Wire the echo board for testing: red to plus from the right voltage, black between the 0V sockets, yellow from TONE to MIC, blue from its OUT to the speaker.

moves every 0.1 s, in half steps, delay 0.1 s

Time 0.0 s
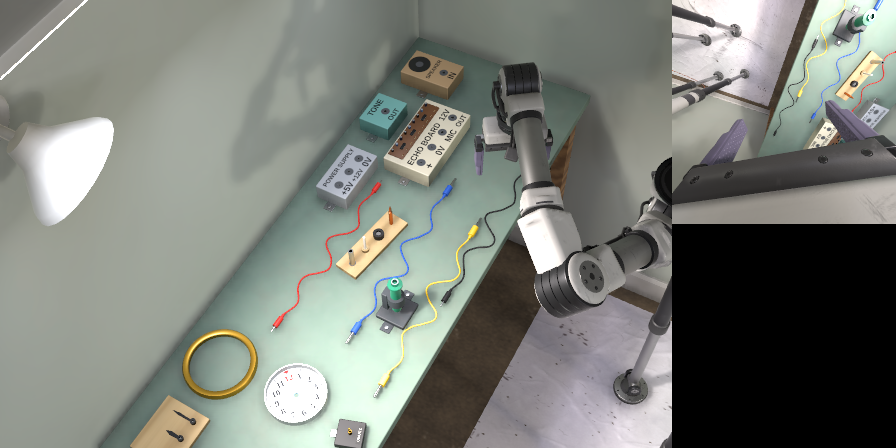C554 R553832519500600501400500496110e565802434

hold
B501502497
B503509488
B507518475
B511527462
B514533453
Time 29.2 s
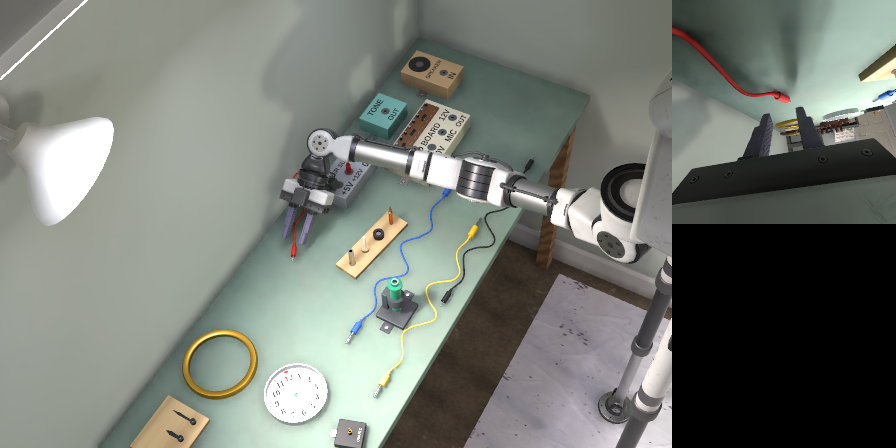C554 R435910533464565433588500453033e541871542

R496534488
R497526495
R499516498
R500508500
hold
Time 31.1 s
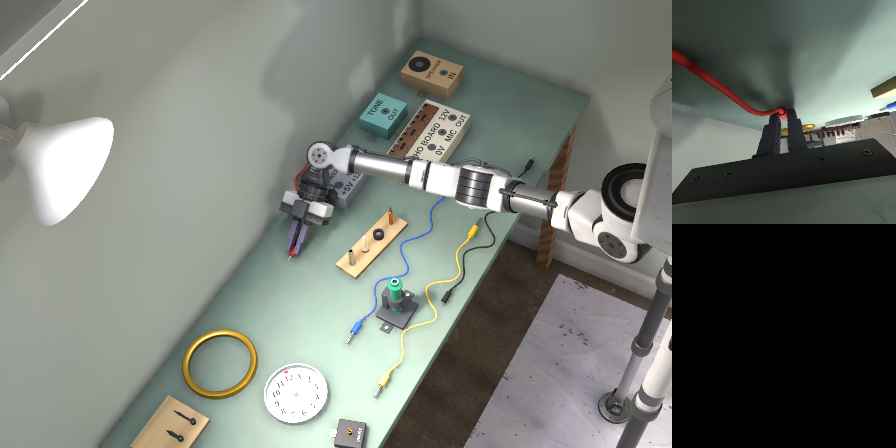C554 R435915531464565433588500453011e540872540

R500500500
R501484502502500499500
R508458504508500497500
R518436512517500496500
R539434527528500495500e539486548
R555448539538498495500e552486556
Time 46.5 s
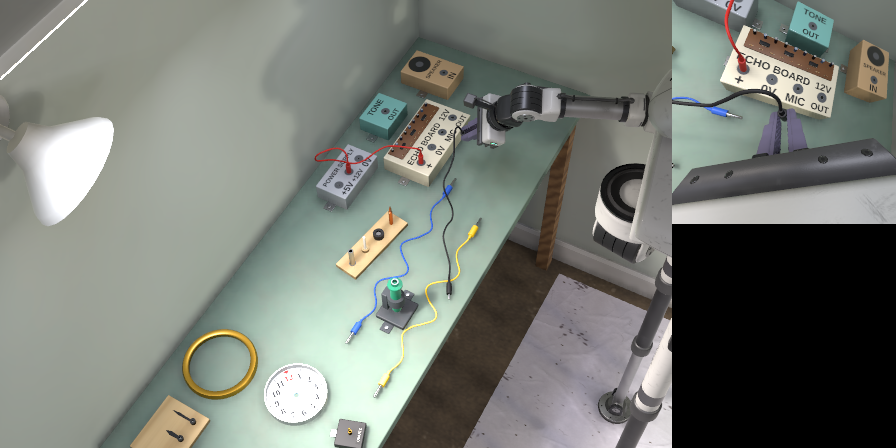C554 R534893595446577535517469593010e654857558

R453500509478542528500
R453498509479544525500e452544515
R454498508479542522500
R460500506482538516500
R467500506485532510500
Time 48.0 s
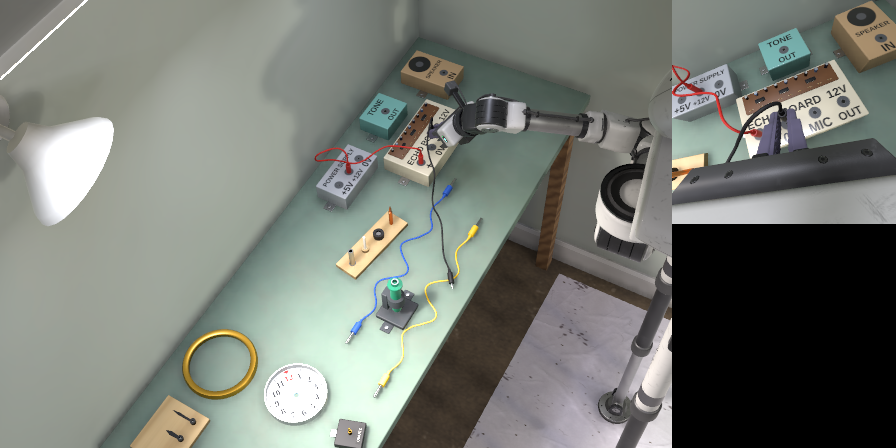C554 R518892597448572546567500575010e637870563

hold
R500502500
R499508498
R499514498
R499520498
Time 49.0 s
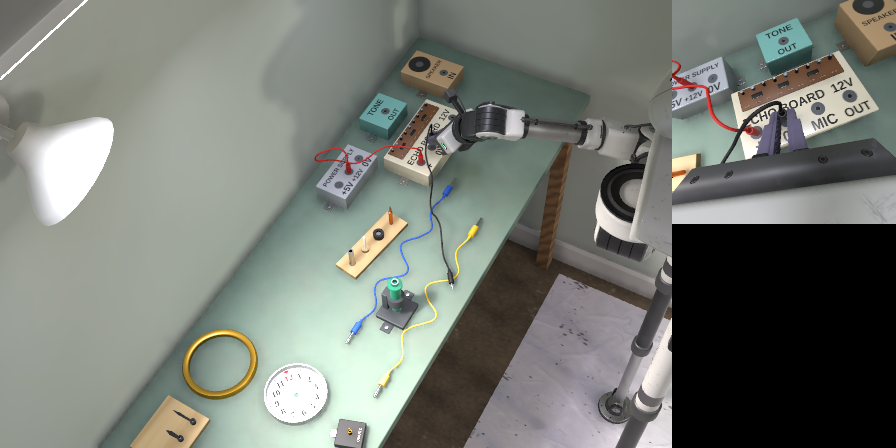C554 R518899597448572546567500575010e637874561

R500514500
R500514500e502500499
hold
R500508500
hold
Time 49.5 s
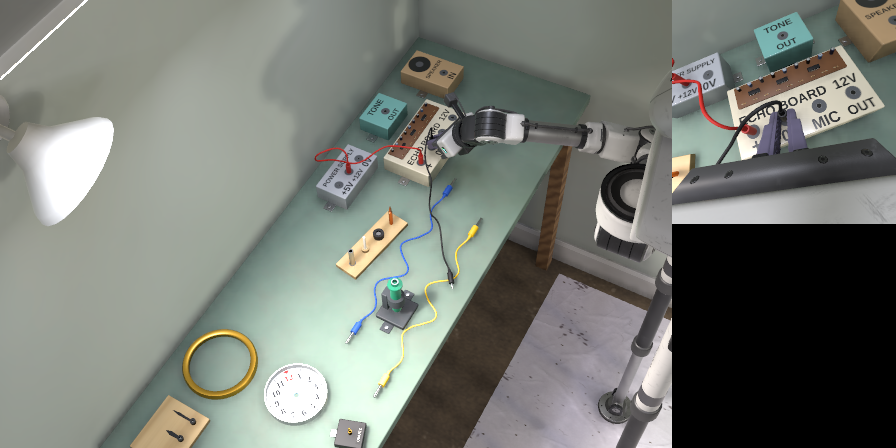C554 R518901597448572546567500575010e637875560

hold
hold
R502510499498500497500
R503520498
R503526498495500496500
R503530498494500495500
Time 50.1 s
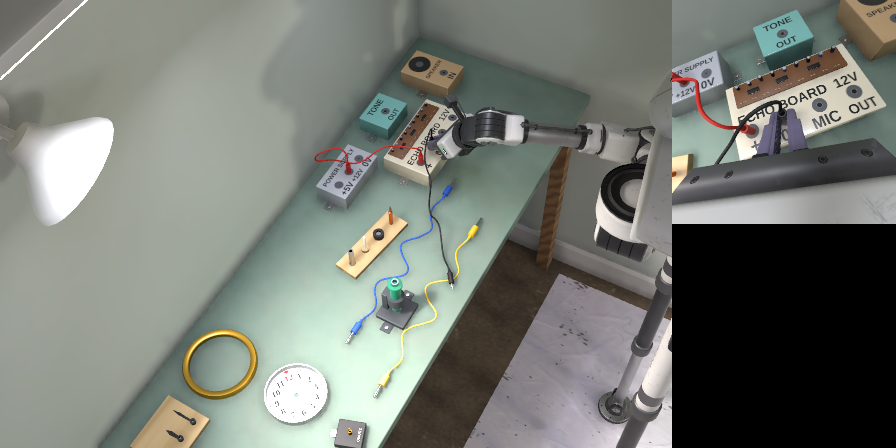C554 R518903597448572546566500575010e637876560

R500526500
R498522501
R500516500497502495500
R500510500
R500504500499500498500
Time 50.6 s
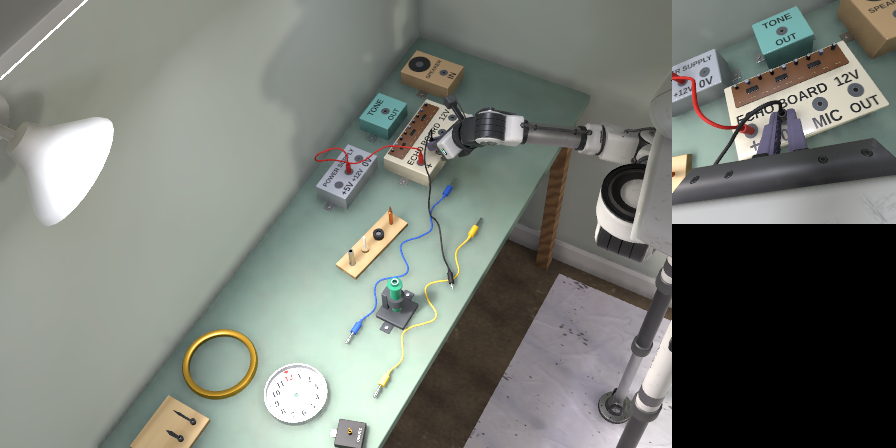C554 R518903597448572546567500575010e637876560

R500498500500500500500
hold
hold
R500498500500500500518
hold
hold
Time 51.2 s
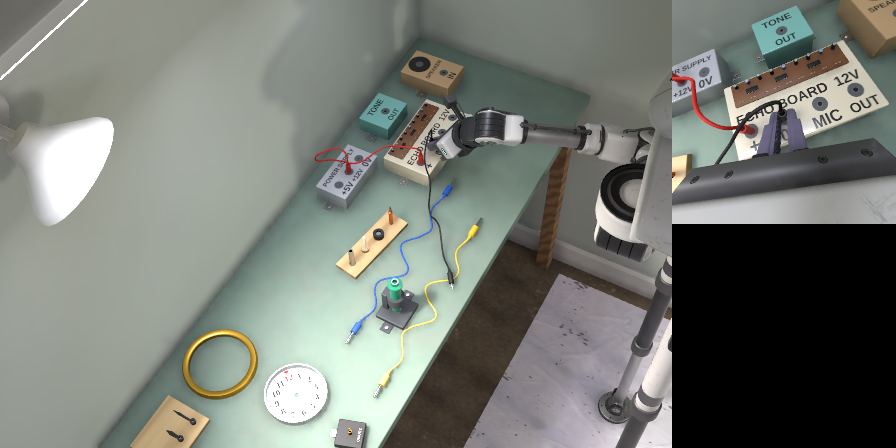C554 R518903597449573545567500575010e637876560

hold
hold
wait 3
R507492493
R517482486
R529464475e527482496
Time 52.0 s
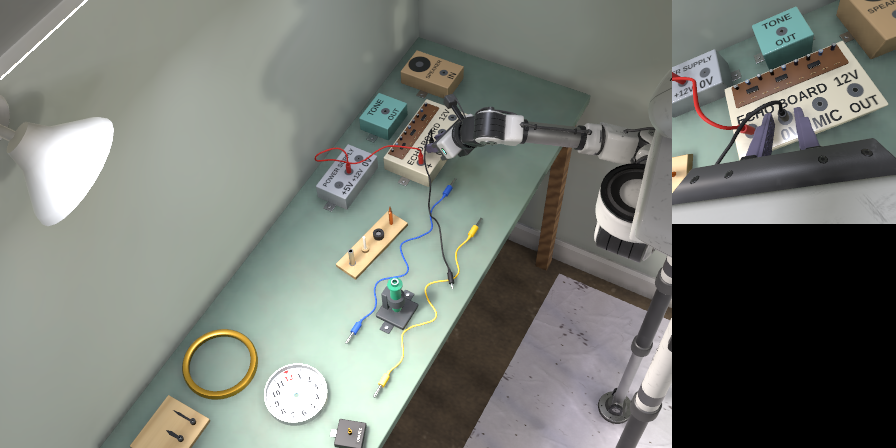C554 R519902596448573546567500575028e638875559

R536450467497500500500e530472498
R535440463485502496500
R527440461470504492517
R511452453456506487500
R500468438450508484500
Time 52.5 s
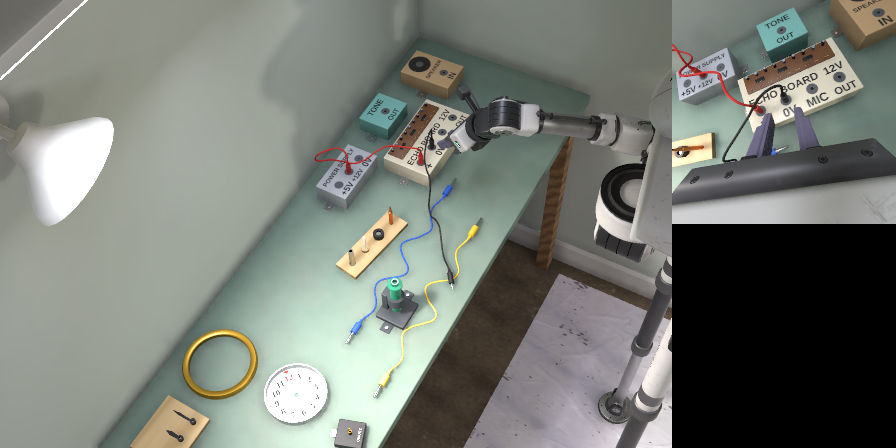C554 R526889588452580537568508573028e640867562

R496484425448510483500e452468532
R494492416450510481500
R494498411453510479500
R491502408455510478500
R493502407457510477500e447496515
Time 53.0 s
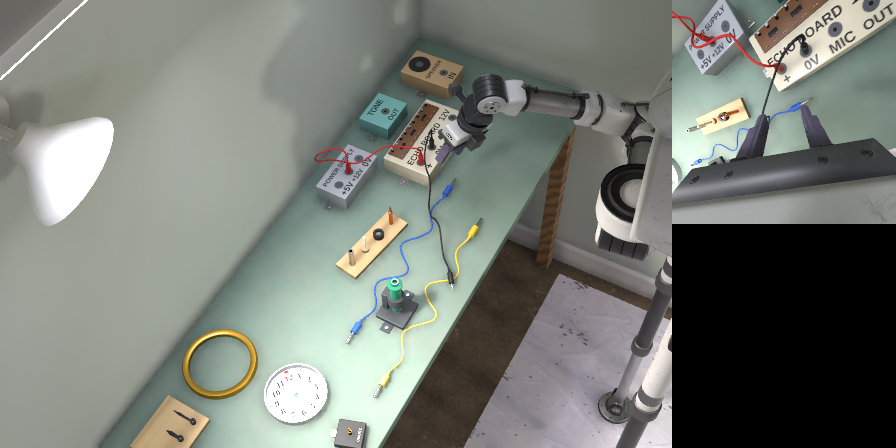C554 R525885568468595502577524559045e627862569

R494502406457510477500e450492513
R494502406458510476500e457474516
R493506404459510473500e457476516
R494512406460510472500e453492509
R494518409462510471500e451514503
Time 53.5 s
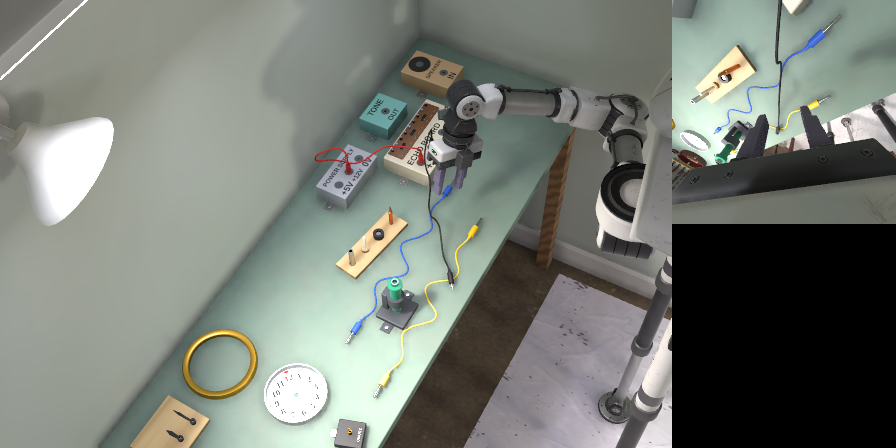C554 R524886544488594470587525542045e615859572

R494528411462510471500e452528498
R495534413464510469500
R496538422465508468500
R497540431469506470500
R499540450474504474500
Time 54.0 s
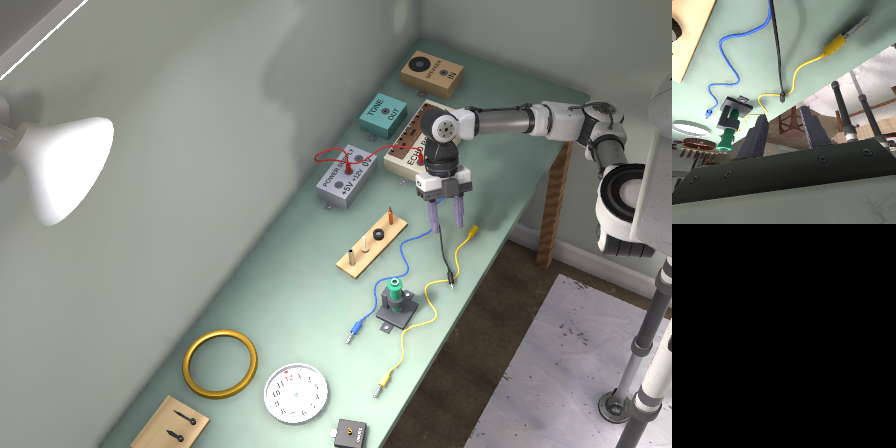C554 R523894523508581442595511529045e604867570

R498536467479504478500
R500528486486502483500
R501520494490502490500
hold
hold
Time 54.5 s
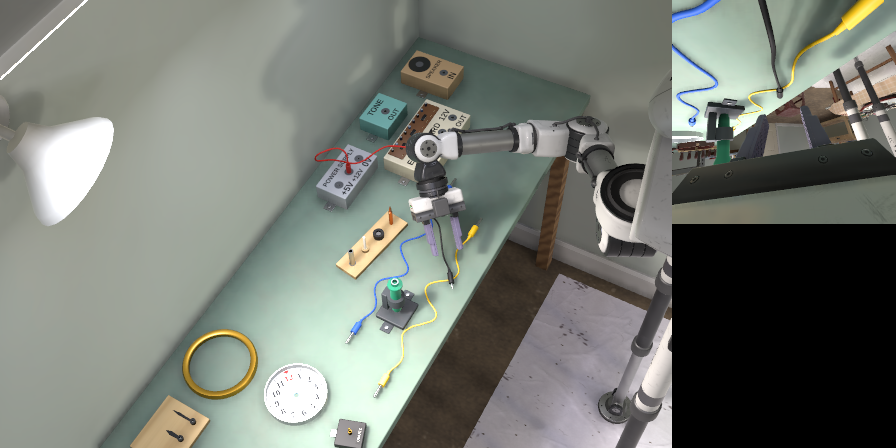C554 R523901517519570431597500526045e601873568

R500500500500500500500
hold
hold
R500508490500502500480
R503518480500506500500
R506532467500516500500
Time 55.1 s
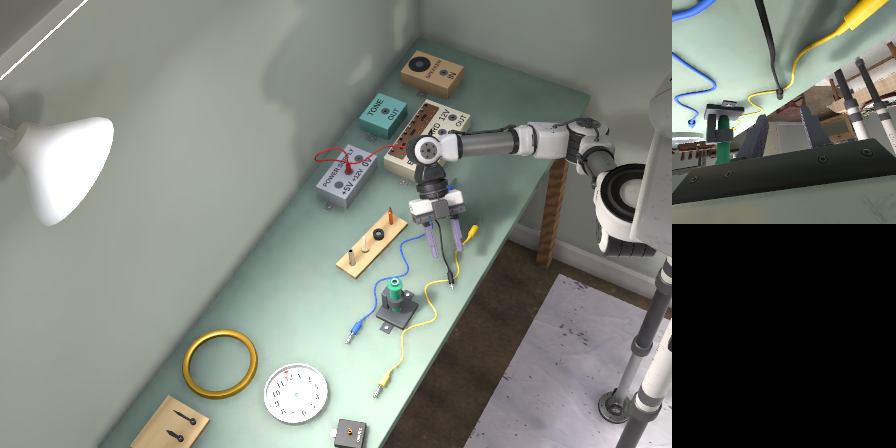C554 R523903515517570431597500524043e602874568

R507542461500524500500
R505546465500522500500e536530485
R503544476500516500500
R500534490
R500522497
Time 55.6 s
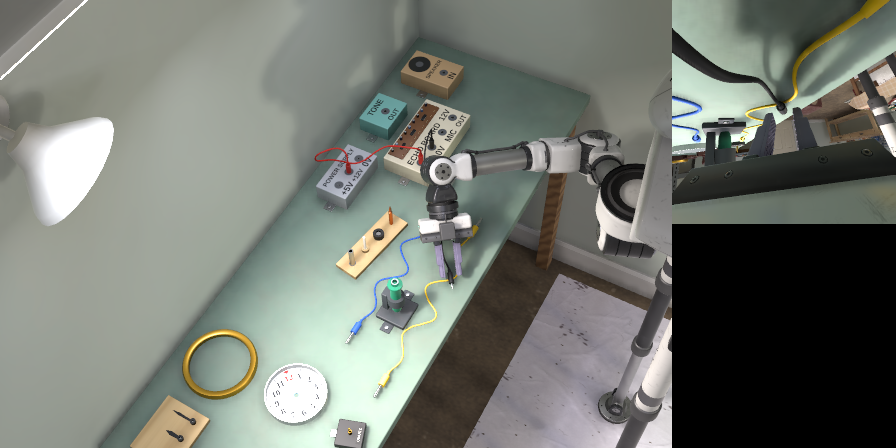C554 R524913508507570429600500510025e609881564

R500510500
hold
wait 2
R500500500500500500475
hold
hold
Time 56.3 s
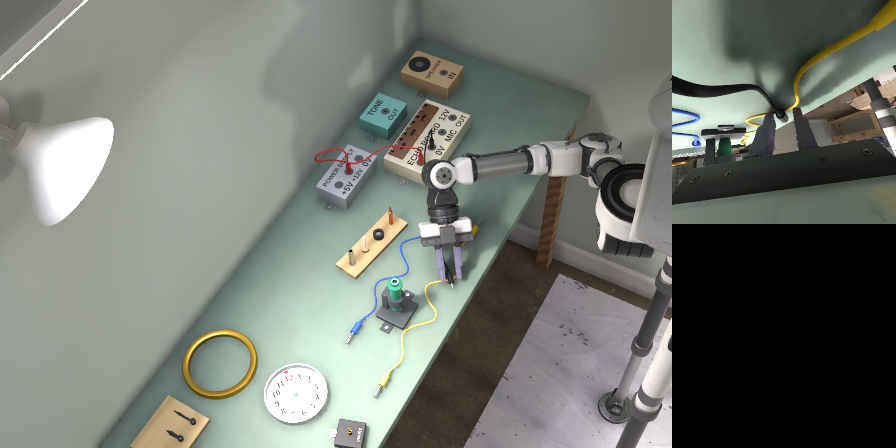C554 R524914508507570429600500510025e609882564

hold
hold
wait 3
R500486500
R500468500
R500442500
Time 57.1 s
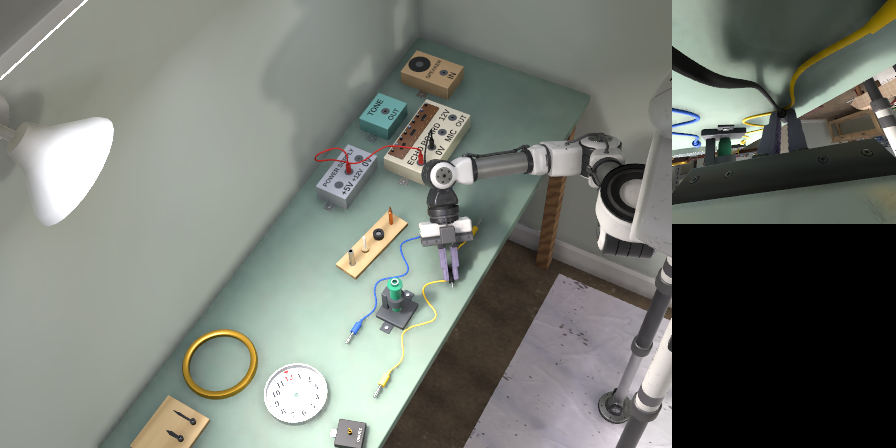C554 R524913508507570429600500510010e609881564

R500420500503500500500
R498404504506500501500
R493402510511500502500e478436528
R479418532523500508500
R468440552535498515500
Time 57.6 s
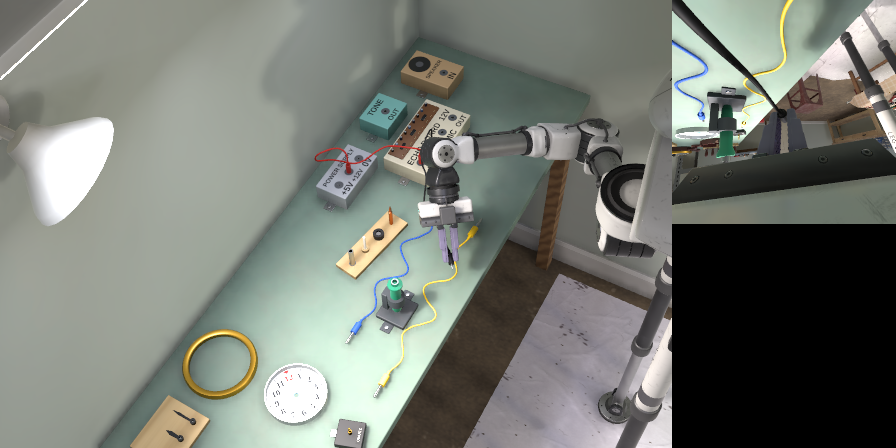C554 R523892509506574433600501510010e604867570

R460460568541496520500
R456470573542494522500
R453478575543492523500
R453482575543492526500e493446510
R453486575543490526500
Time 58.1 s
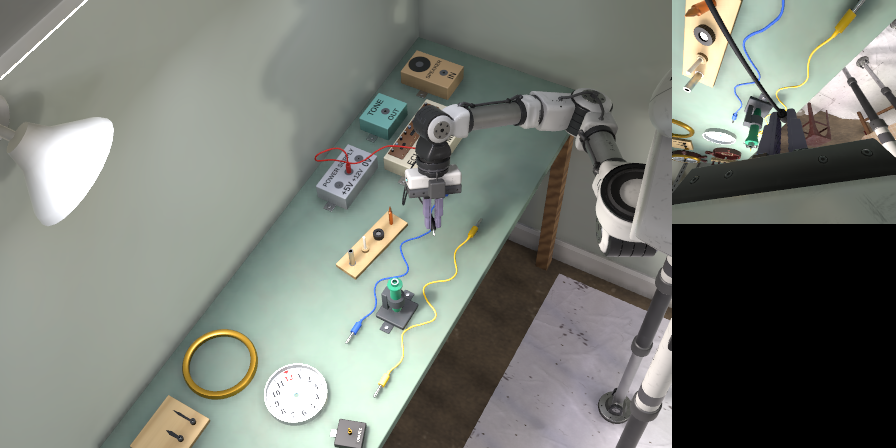C554 R512883526493593463598514517010e599852574

R454488577543488526500
R453492575543484523500
R451494576543484523500
R451498576542482522500e498476501
R452502578542480522500e503480500
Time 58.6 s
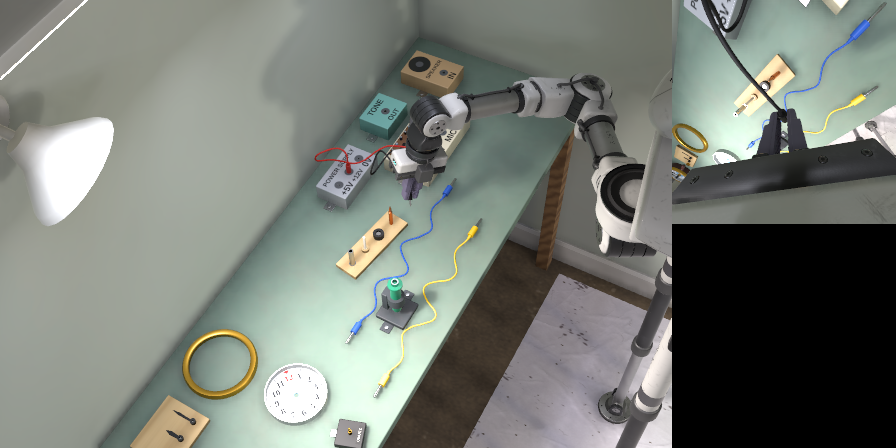C554 R500881546475597496590524536010e599845575

R454506577541478520500e508488501
R454512577540478518500e508498501
R452516578540478515500e503500500
R452516578540476515500e502504499
R451520576539474514500e502508499
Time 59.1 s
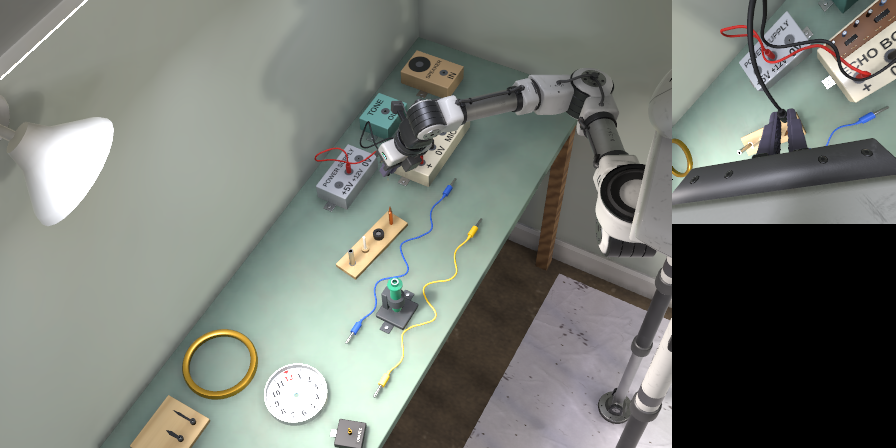C554 R488883565459588523577520560010e599843575

R452524578538474512500e502512499
R452528578536474509500e497510500
R454528574532476507500e494512499
R461526562525478504500e494512499
R468522552518482504500e492510499
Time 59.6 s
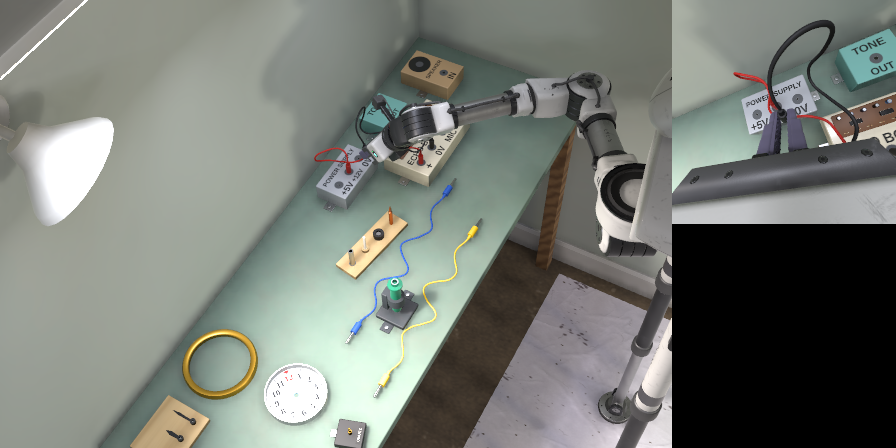C554 R477889584445575537560504580010e598846575

R476518539510486503500
R484512526504492502500
R492506513
hold
hold
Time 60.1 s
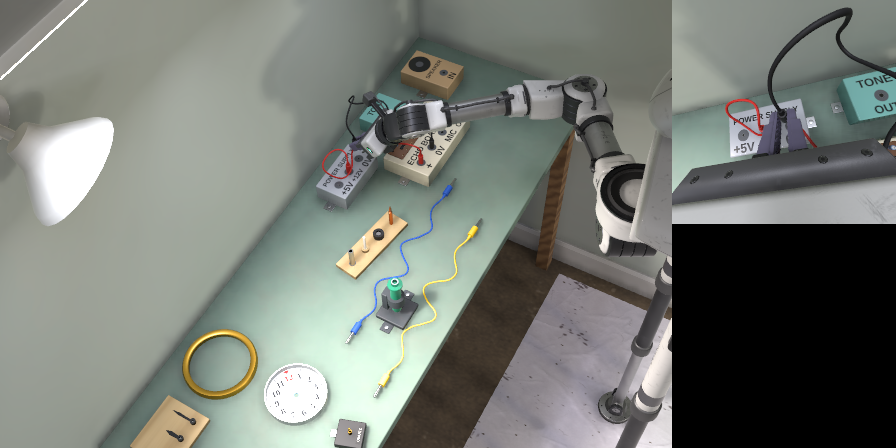C554 R472892591441572537553500585010e597847575

hold
hold
hold
hold
hold
R508494497
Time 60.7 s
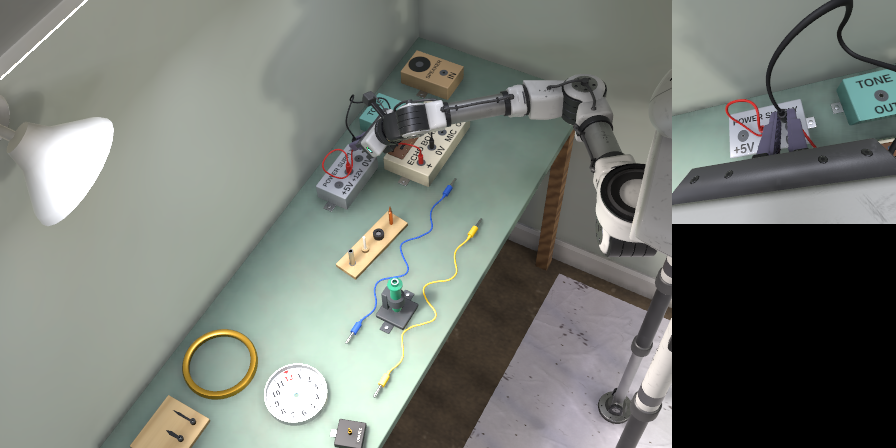C554 R472892591441572537553500585010e597847575

R514482492
R520462491500498500500
R520444491
R512428496e507456503
R495426503e494452502
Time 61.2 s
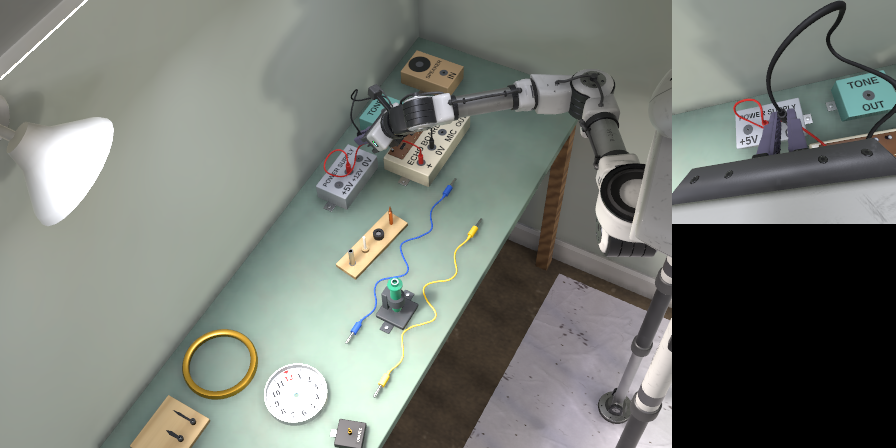C554 R476882590441572537553500585010e602842575

R472456515
R459498525
R469544519
R492566506e492534499
R511568495e512534499
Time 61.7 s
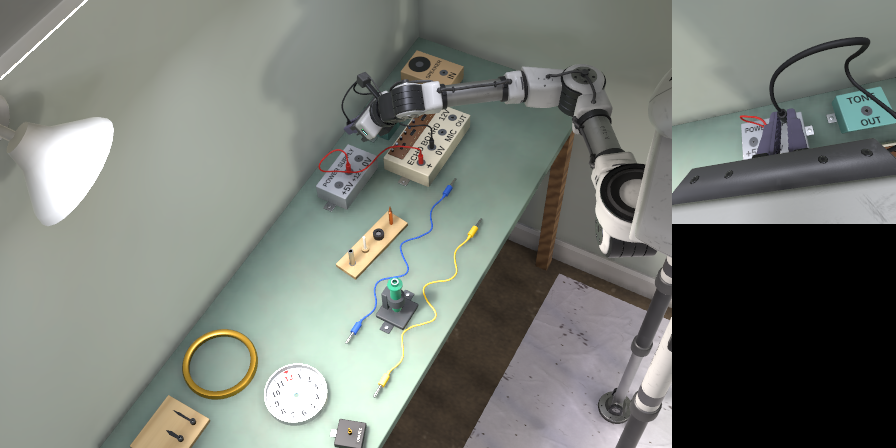C554 R470883593441572536553500585010e596842575

R519558489
R519540489
R514528492
R508512497
hold
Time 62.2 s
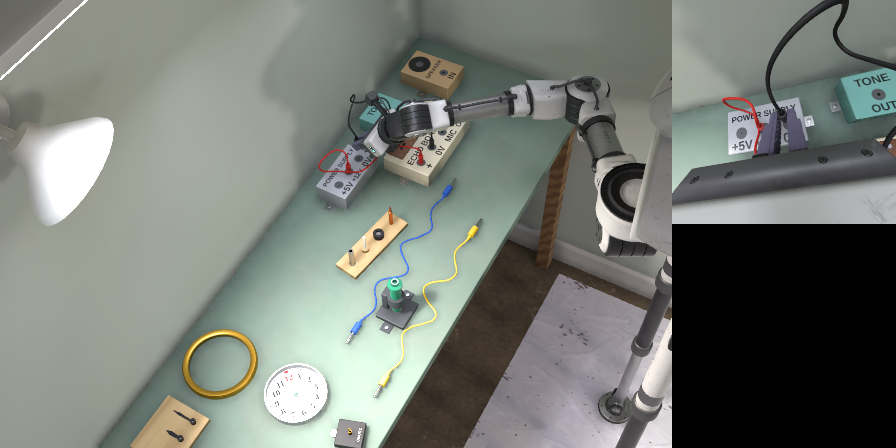C554 R474893591441572536552500585010e599847575

hold
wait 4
R500506500
R498514501
R498524501
R498526501
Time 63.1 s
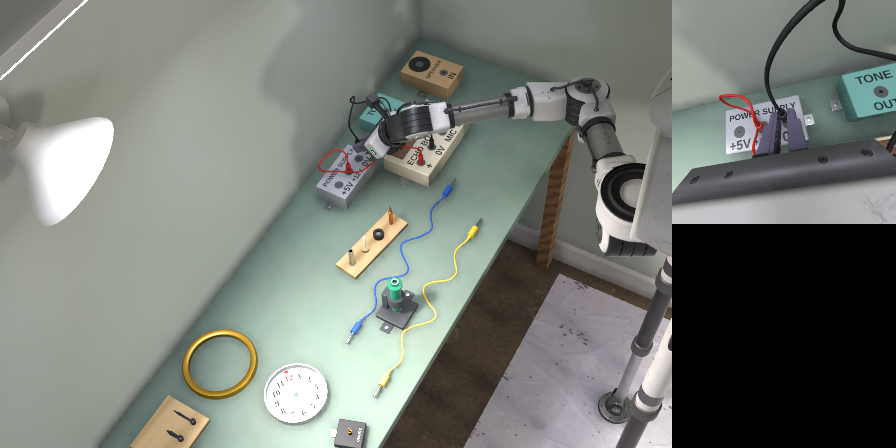C554 R474895591441572536552500585010e599849575

R500524500
R500520500e497504500
R500516500
R500514500
R500516500
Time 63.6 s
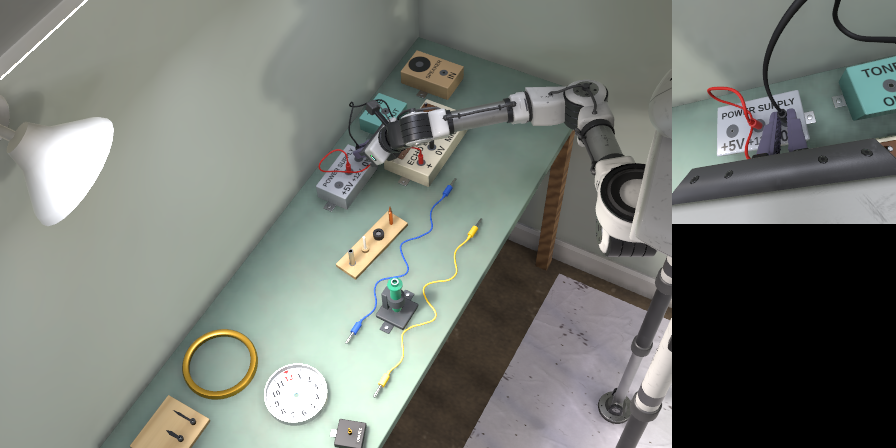C554 R474900591441572536552500585010e599851574

R500514500
R500514500
hold
hold
R500504500
R500496500
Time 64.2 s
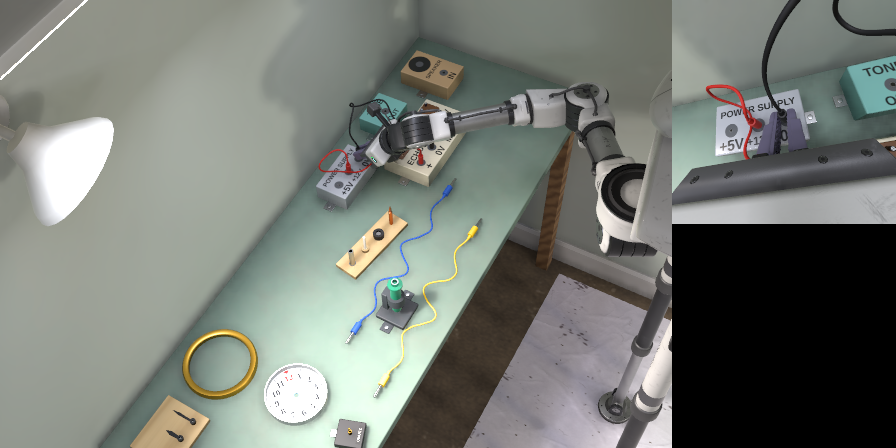C554 R474901591440571537552500585010e599852574

R498492501
R497492502
R497498502
R498506501
R498510501
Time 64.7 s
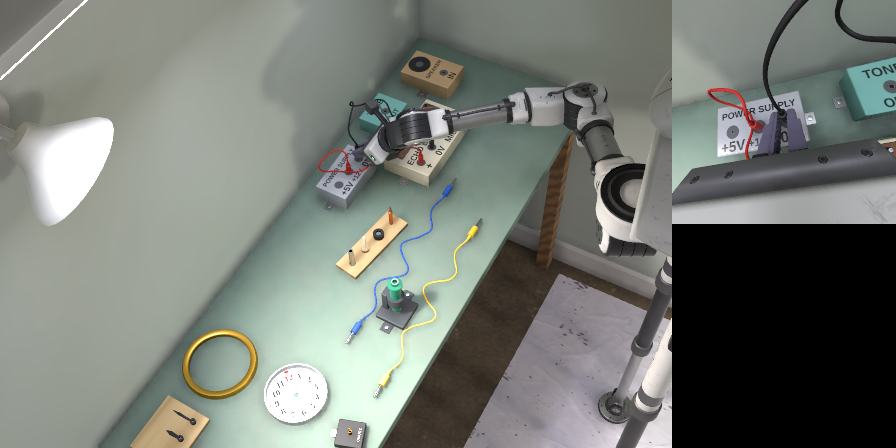C554 R473900591441572536552500585010e599851574

R500512500
R500512500
R500512500
hold
hold
